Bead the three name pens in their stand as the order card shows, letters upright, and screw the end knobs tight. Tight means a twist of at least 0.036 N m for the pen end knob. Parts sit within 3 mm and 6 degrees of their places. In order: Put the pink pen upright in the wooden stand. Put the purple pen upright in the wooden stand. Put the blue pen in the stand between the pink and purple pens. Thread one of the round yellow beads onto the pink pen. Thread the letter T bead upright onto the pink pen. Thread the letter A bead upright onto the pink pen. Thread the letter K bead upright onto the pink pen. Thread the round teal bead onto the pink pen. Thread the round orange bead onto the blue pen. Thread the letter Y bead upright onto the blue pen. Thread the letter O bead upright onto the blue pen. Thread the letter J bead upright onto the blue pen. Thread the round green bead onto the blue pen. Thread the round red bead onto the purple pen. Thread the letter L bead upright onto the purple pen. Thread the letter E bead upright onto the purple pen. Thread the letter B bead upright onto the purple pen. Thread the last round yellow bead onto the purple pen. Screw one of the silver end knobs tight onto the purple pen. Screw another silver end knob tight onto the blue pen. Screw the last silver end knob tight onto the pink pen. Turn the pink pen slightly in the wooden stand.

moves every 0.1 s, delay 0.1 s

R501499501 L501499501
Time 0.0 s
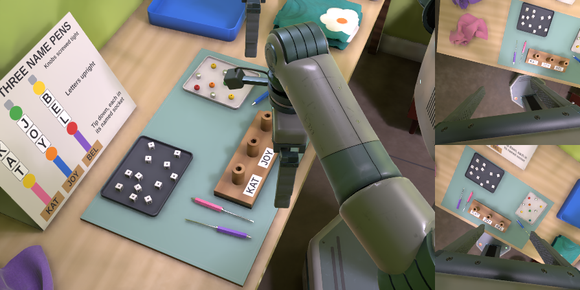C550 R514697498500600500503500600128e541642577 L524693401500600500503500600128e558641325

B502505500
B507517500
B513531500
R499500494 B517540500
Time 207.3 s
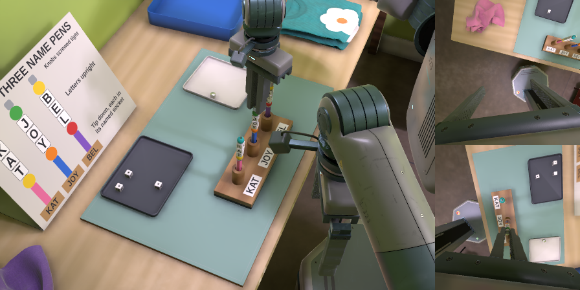C550 R517726470500600500438500578013e522664554 L538693371500600500503500600128e567646294

R501500500499577500500
R500500500500578500500e504483500
R500500500499579500500
R500500500500579500500
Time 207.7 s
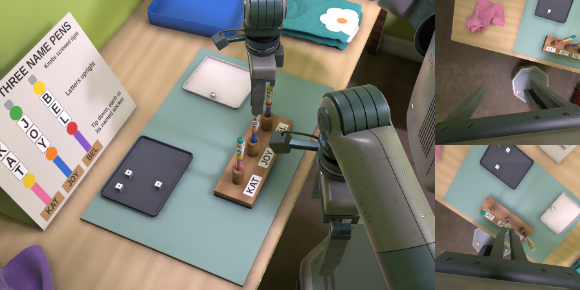C550 R517727469500600500516500599013e523659554 L538693371500600500503500600128e567646294

R501500500500579500500e504484500
R501500501500578500500
R501500501500578500500
R500500501500578500500e504486499
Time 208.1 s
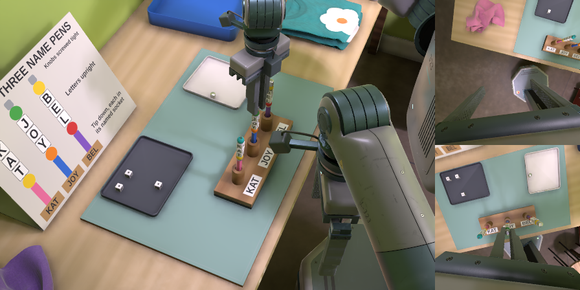C550 R517727469500600500585500553013e525654554 L538693371500600500503500600128e567646294

R500500500499579500500
R500500501500579500500e505482498
R501500501500579500500
R501499501500578500500
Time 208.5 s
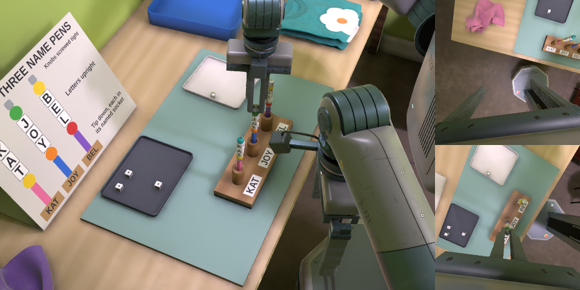C550 R517727469500600500595500470013e526648553 L538693371500600500503500600128e567646294

R500500501500578501500e506482496
R500499501500578501500
R500499501500578501500
R501499501500579500500e507480495
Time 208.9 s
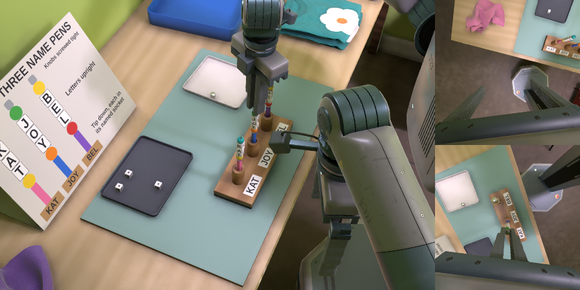C550 R517727469500600500541500409013e528642552 L538693371500600500503500600128e567646294

R501499502500579500500
R501499502500580500500
R501499501500581500500e508477492
R502499501500582500500
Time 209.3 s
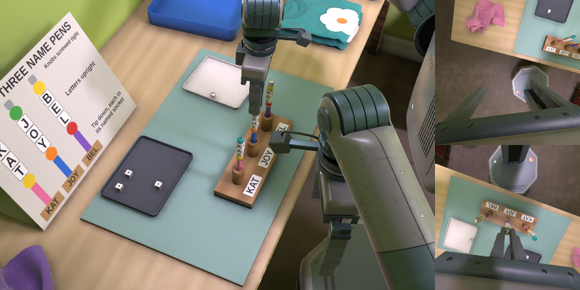C550 R517727470500600500457500410013e531636550 L538693371500600500503500600128e567646294

R501499501500578501500
R501499501500557501500
R501499501500533500500
hold
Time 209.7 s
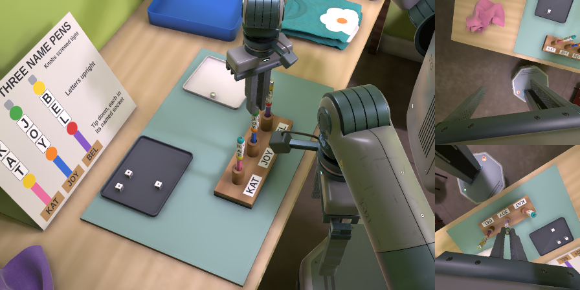C550 R517727470500600500406500466013e533630548 L538693371500600500503500600128e567646294

hold
hold
hold
R501499501500475500510e497506502
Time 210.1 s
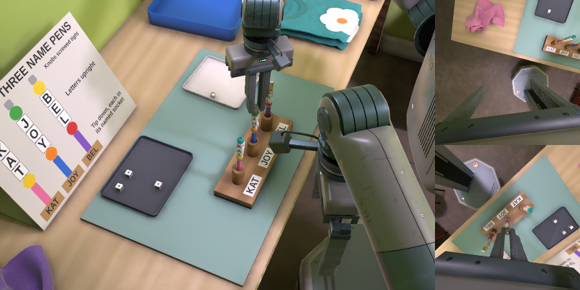C550 R517727470500600500404500472013e533629548 L538693371500600500503500600128e567646294

R502498500500450500500
R502498500500430500500
R501499500500422500500
R501499501500420500500e491525509
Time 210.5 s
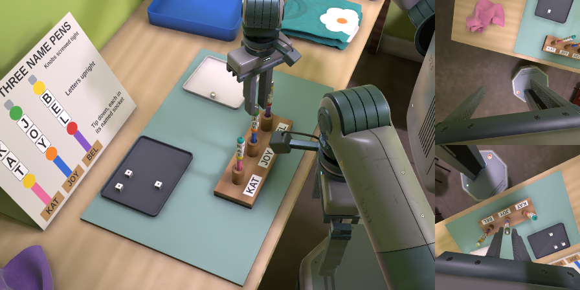C550 R517726469500600500429500429023e531634549 L538693371500600500503500600128e567646294

R501500501499420500500
R501499501499421500500e493522507
R501500501500421500500
R501499501500422501500
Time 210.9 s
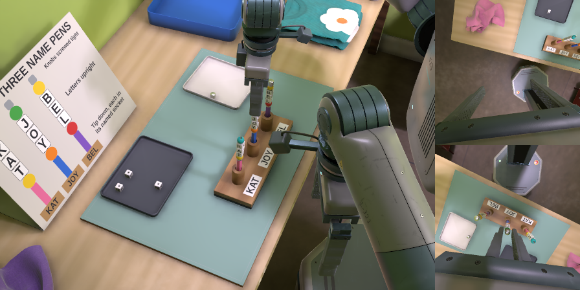C550 R517726470500600500508500400023e529641552 L538693371500600500503500600128e567646294

R501500501500422500500e493521505
R501499501500422500500
R501499501500421500500e494519503
R501500501500421500500
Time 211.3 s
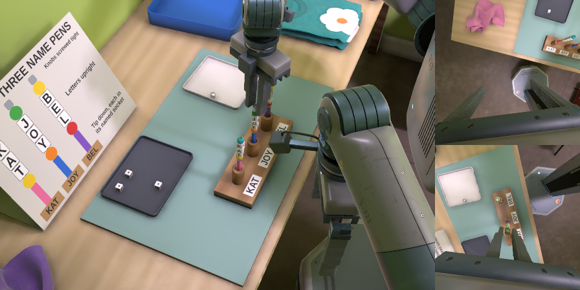C550 R517726470500600500581500441023e527648553 L538693371500600500503500600128e567646294

R501500501500421500500e494519503
R501500501500422500500
R501499500500422500500e495517502
R501499500500422500500
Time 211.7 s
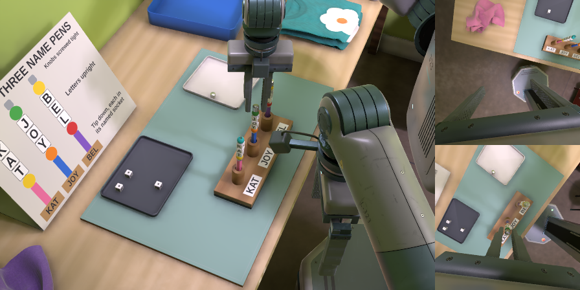C550 R517726470500600500597500522023e525654554 L538693371500600500503500600128e567646294

R501499500500421500500
R501500501500421500500e495518500
R501500501500421500500
R501500501500422500500e496515500
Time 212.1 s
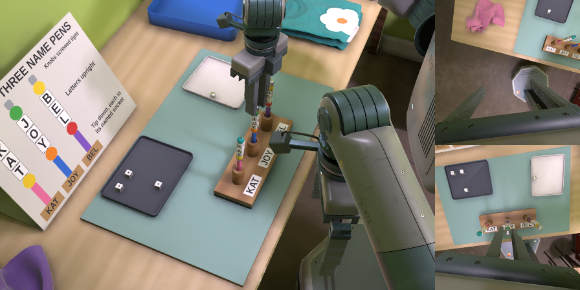C550 R517726469500600500547500588023e523659554 L538693371500600500503500600128e567646294

R502499501500422500500
R501499501500422500500
R501499501500421500500e496515498
R501500501500425501500
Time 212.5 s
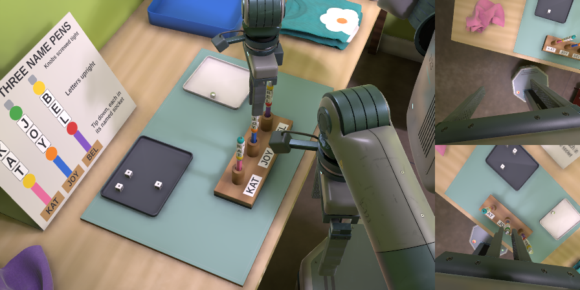C550 R517726470500600500464501593023e522664554 L538693371500600500503500600128e567646294

R501499501500445501500
hold
R501499501500487500500
hold
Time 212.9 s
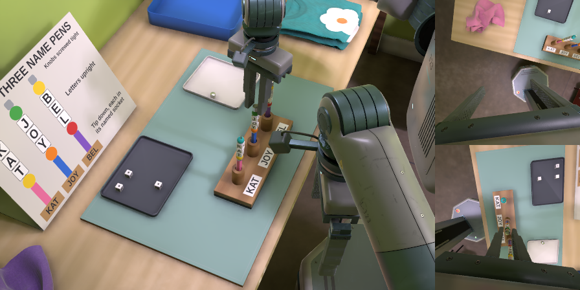C550 R517726470500600500419500559023e522666554 L538693371500600500503500600128e567646294

hold
hold
R502500500500524500487
R502500500500548500500e502489499
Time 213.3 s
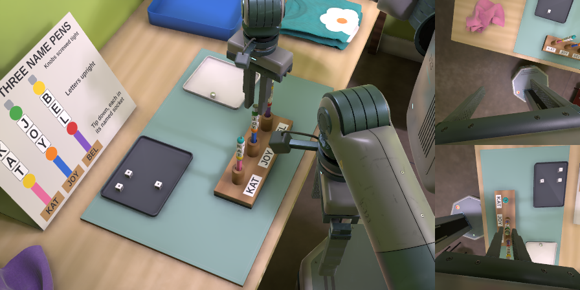C550 R517726470500600500418500558023e522666554 L538693371500600500503500600128e567646294

R502500500500568500500
R502500501500575500500
R501500501500577500500e503487500
R501500501500578500500
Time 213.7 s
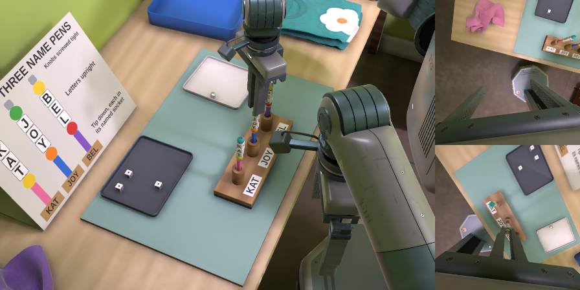C550 R517727469500600500474500596014e523662554 L538693371500600500503500600128e567646294

R501500500500579500500e503485499
R501500500500579500500
R501500500500579500500e504483499
R501500501499578500500
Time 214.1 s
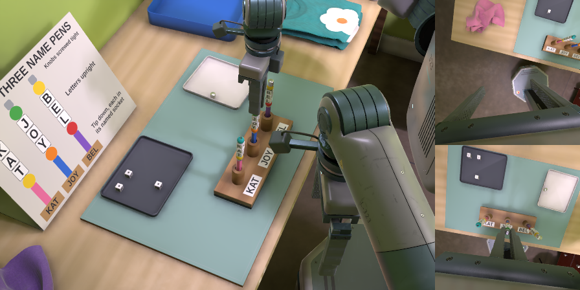C550 R517727469500600500556500583014e524657554 L538693371500600500503500600128e567646294

R500499501499578500500
R500499501499578500500e505484499
R500499501500579500500
R500499500500579500500
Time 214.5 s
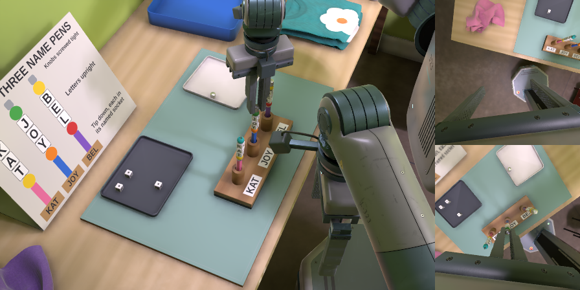C550 R517727469500600500599500513014e525651554 L538693371500600500503500600128e567646294

R501499500500579500500e505482497
R501500501500578500500
R500499501500578501500
R500499502500578500500e507481497
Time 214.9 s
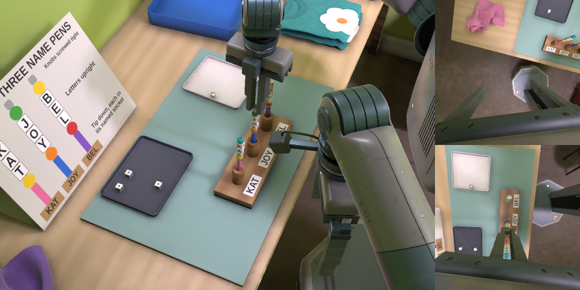C550 R517727469500600500575500433014e527646553 L538693371500600500503500600128e567646294

R500499502500579500500
R501499502500579500500
R501499502500579500500
R501499501500580501500e508478493
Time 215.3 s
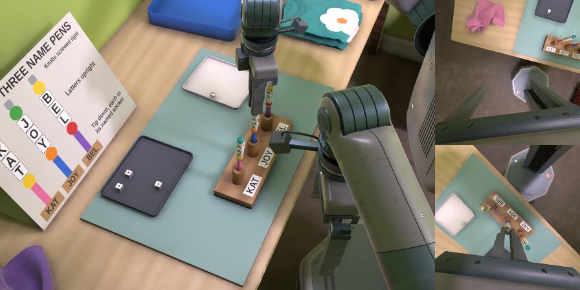C550 R517727470500600500498500400014e529640552 L538693371500600500503500600128e567646294

R501500502500581500500
R502500501500582500500
R502499501500578500500e509476490
R502499501500557500500
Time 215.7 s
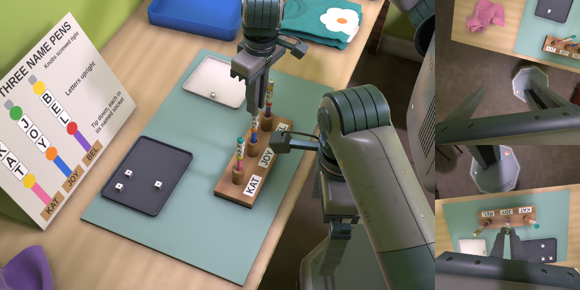C550 R517727470500600500422500438014e532633549 L538693371500600500503500600128e567646294

R501499501500533500500
hold
R501499501
hold
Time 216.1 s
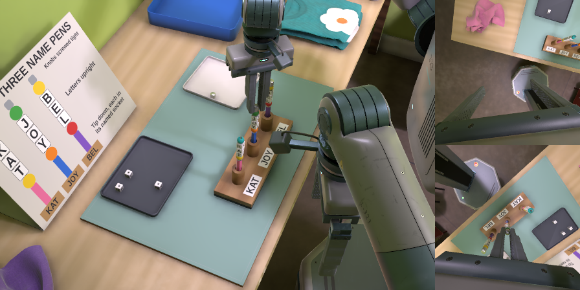C550 R517727470500600500404500472014e533629548 L538693371500600500503500600128e567646294

hold
R501499500500475500510
R501499500500450500500
R501499500500429500500e490522507
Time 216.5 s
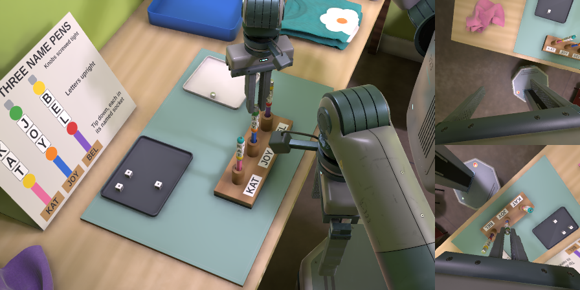C550 R517727470500600500408500462024e533631549 L538693371500600500503500600128e567646294

R501500501500422500500
R501500501500420500500
R501500501500420501500
R501499501500421500500e492522506
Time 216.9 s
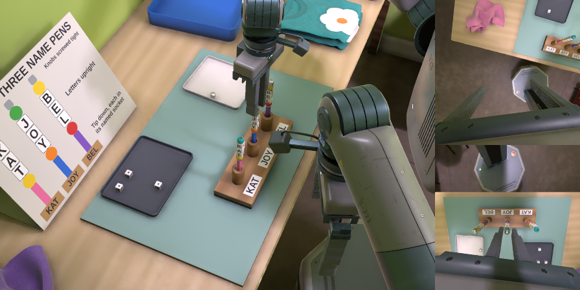C550 R517727470500600500466500406024e529639551 L538693371500600500503500600128e567646294

R502499501500421500500
R501499501500422500500
R501500501500422500500e493521504
R501500500500422500500
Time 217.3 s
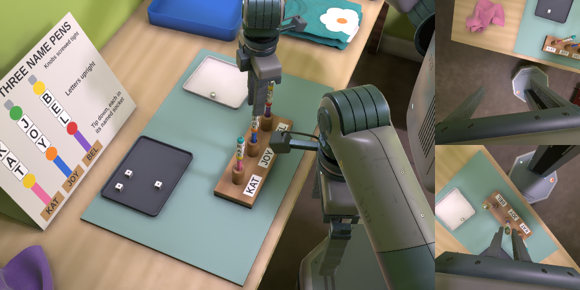C550 R517727470500600500549500413024e527645553 L538693371500600500503500600128e567646294

R501499501500421500500e494519503
R501500500500421500500
R501499501500421500500e495518503
R501500501500422500500
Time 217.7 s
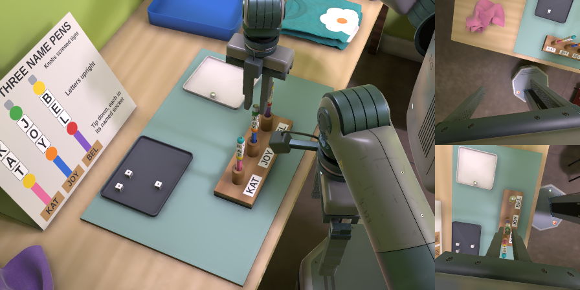C550 R517727469500600500598500480024e525651554 L538693371500600500503500600128e567646294

R501499501500422500500e496516503
R501499501500422500500
R501499500500421500500
R501500501500421500500e495518499
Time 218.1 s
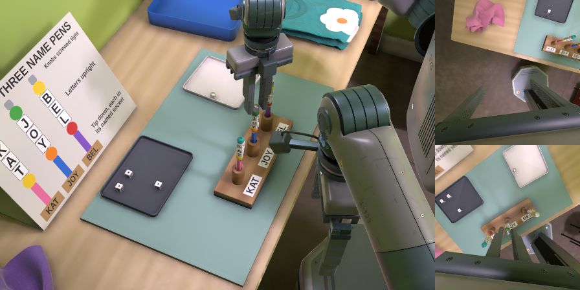C550 R517727470500600500580500561024e524657554 L538693371500600500503500600128e567646294

R501500501500421500500
R501499501500422500500e496516500
R502500501500422500500
R501499501500422500500e496515498
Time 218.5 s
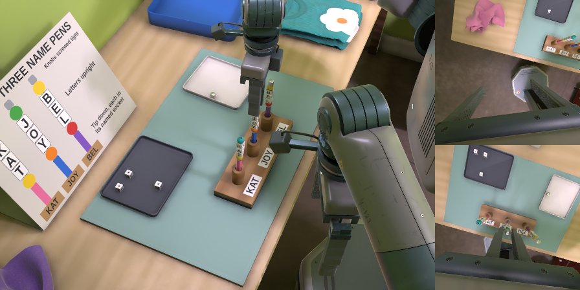C550 R517727470500600500506500600024e523662554 L538693371500600500503500600128e567646294

R501500500500421500500
R501499501500425501500e497512498
R501500500500445501500
R501499501
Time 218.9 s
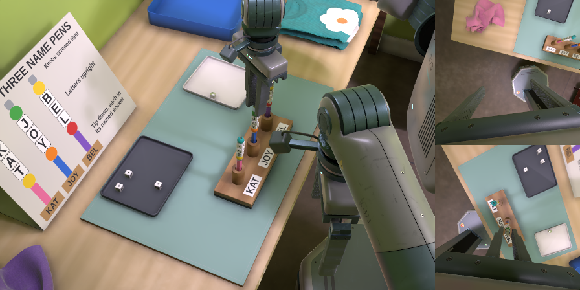C550 R517727469500600499430500571024e522666554 L538693371500600500503500600128e567646294

R501499501500487500500
hold
hold
hold
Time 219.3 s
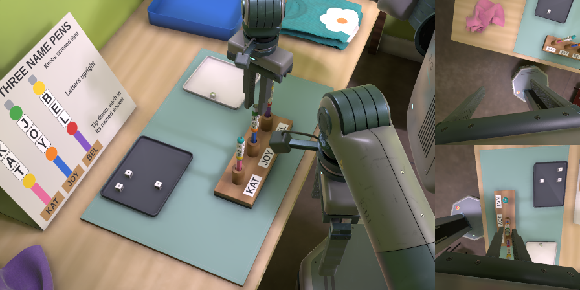C550 R517727470500600499418500557024e522666554 L538693371500600500503500600128e567646294

R502500501500524500487
R502500501500548500500
R501500501500568500500e503487500
R501500501500575500500
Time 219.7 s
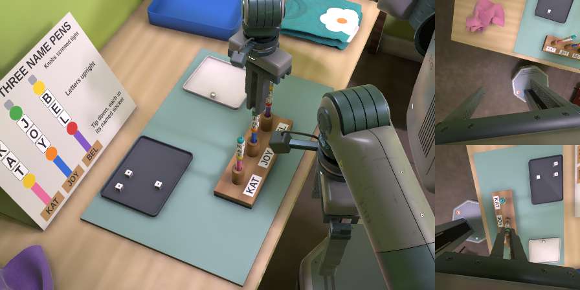C550 R517727470500600500437500578014e522665554 L538693371500600500503500600128e567646294

R501500501500577500500
R501500501500578500500e503486500
R501500501500579500500
R501500500500579500500e503485499
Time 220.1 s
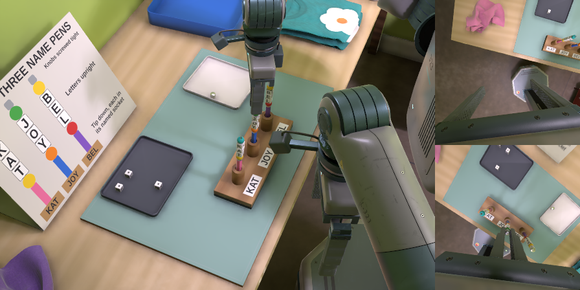C550 R517727470500600500516500599014e523660554 L538693371500600500503500600128e567646294

R501500500500579500500
R501500500499578500500e505483499
R501500501499578500500
R501500501499578500500
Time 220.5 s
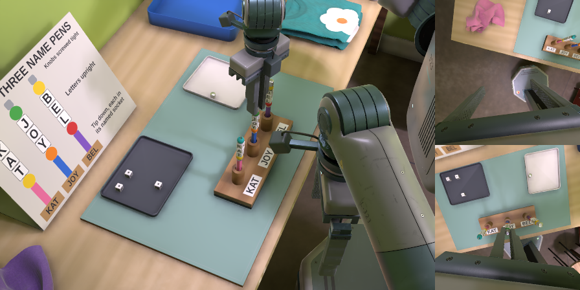C550 R517727470500600500579500561014e524656554 L538693371500600500503500600128e567646294

R501500501500579500500
R501500501500579500500e505482497
R501500501500579500500
R501500501500578500500
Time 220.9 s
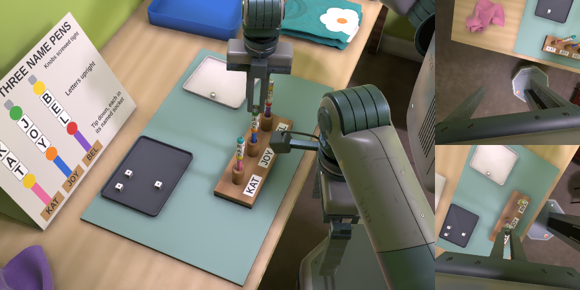C550 R517727470500600500595500470014e526649553 L538693371500600500503500600128e567646294

R501500501500578501500
R501499501500578500500e506481497
R501499500500579500500
R501499501500579500500
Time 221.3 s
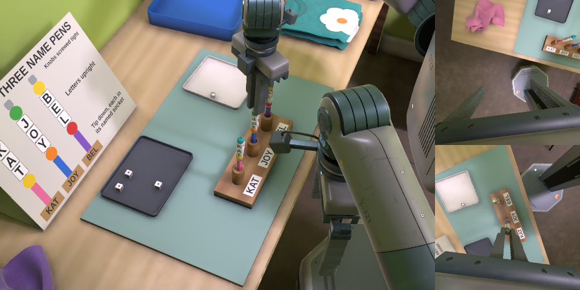C550 R517727470500600500540500409014e528643552 L538693371500600500503500600128e567646294

R501499501500579500500
R501499501500578500500e507479493
R501499501500578500500
R501499500500580500500
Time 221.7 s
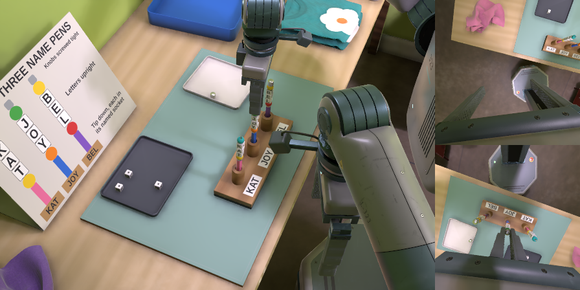C550 R517727470500600500457500410014e530637551 L538693371500600500503500600128e567646294

R501499500500578500500
R501499501500559500500e506483490
R501499501500535500500
R501499501
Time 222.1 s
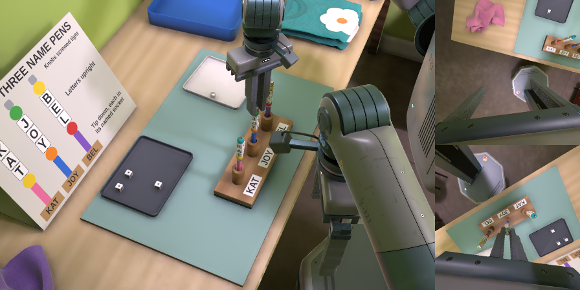C550 R517727469500600500406500465014e533631548 L538693371500600500503500600128e567646294

R501499501500505500500
hold
hold
R501499501500475500509
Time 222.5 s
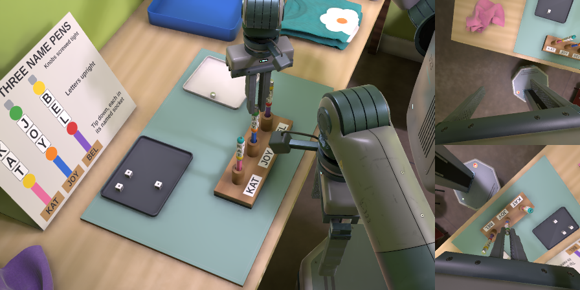C550 R517727469500600500404500473014e533630548 L538693371500600500503500600128e567646294

R501499501500450501500
R501499501500430501500
R501500501500424500500e491523508
R501500501500422500500
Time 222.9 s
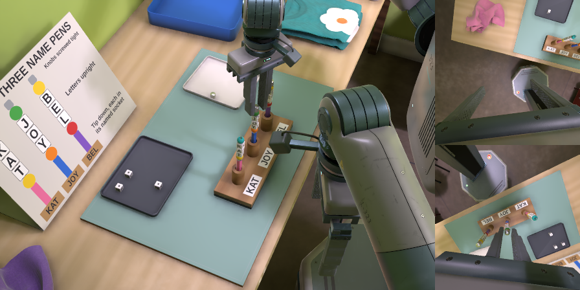C550 R517727469500600500429500430023e531636550 L538693371500600500503500600128e567646294

R501500501500422500500
R501499501500422500500e493521506
R501499501500422500500
R501499501500421500500
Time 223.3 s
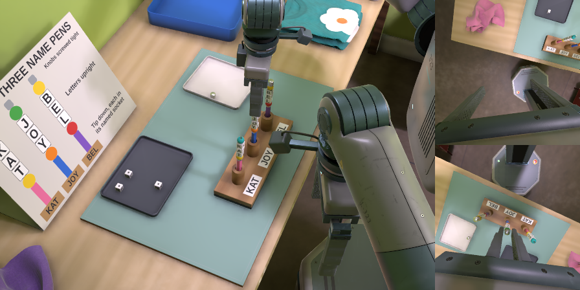C550 R517727470500600500506500400023e528642552 L538693371500600500503500600128e567646294

R501499501500421500500e493520504
R501500501500421500500
R501500501500422500500
R501500501500422500500e494519503
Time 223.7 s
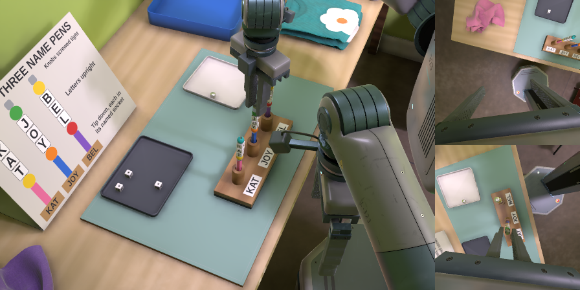C550 R517727470500600500580500440023e526649553 L538693371500600500503500600128e567646294

R501500500499422500500
R501499501500421500500e496515503
R501500500500421500500
R501499501500421500500
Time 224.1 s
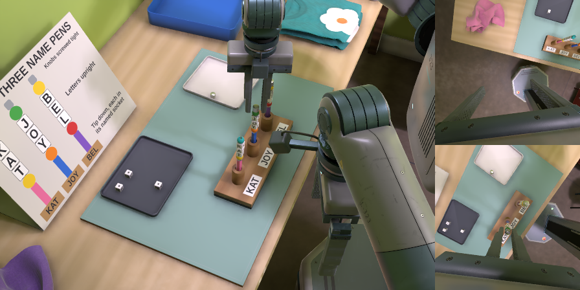C550 R517727470500600500598500520023e525654554 L538693371500600500503500600128e567646294

R501499500500422500500e495518501
R501499501500422500500
R501500501500422500500e496515500
R501500501500421500500
